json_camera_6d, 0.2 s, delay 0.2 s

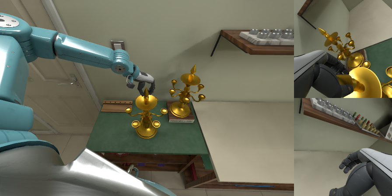R 486 12 262, -8 62 78, 76 -47 45, 52, tips 15 13 124, 24 80 125, 6 80 125. L -3 -27 574, -1 69 72, -87 36 -35, 23, tips 15 -27 124, 24 -64 126, 6 -66 125. Base. Camera 780, 0 -69 -72
{"right": {"position": [0.486, 0.012, 0.262], "rotation": [-0.645, -0.634, 0.428, 0.760, -0.469, 0.450], "gripper": 0.052, "thumb": [0.015, 0.013, 0.124], "index": [0.024, 0.080, 0.125], "middle": [0.006, 0.080, 0.125]}, "left": {"position": [-0.003, -0.027, 0.574], "rotation": [0.500, 0.629, -0.595, -0.866, 0.357, -0.351], "gripper": 0.023, "thumb": [0.015, -0.027, 0.124], "index": [0.024, -0.064, 0.126], "middle": [0.006, -0.066, 0.125]}, "base": [0.000, 0.000, 0.000]}

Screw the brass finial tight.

{"right": {"position": [0.486, 0.012, 0.261], "rotation": [-0.645, -0.633, 0.428, 0.760, -0.470, 0.450], "gripper": 0.052, "thumb": [0.015, 0.013, 0.124], "index": [0.024, 0.081, 0.125], "middle": [0.006, 0.080, 0.125]}, "left": {"position": [-0.004, -0.028, 0.577], "rotation": [-0.038, 0.725, -0.688, -0.999, -0.031, 0.023], "gripper": 0.008, "thumb": [0.019, -0.058, 0.111], "index": [0.021, -0.047, 0.119], "middle": [0.006, -0.050, 0.119]}, "base": [0.000, 0.000, 0.000]}
